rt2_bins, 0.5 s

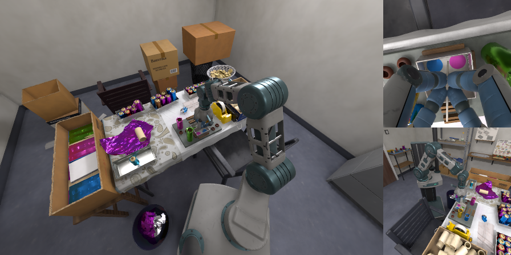R 494 277 118, 0 0 -100, 13 99 0, 6, tips 0 -12 156, 13 0 156, 0 12 156, -12 0 156. Base. Head 19 54. Camera 9 186 765, 56 19 -81, 32 -95 0

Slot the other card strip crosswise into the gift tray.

0 128 128 114 128 128 129 255 128 128 128 128 128 128 128 128 128 128 128 128 128 128 128 128 128
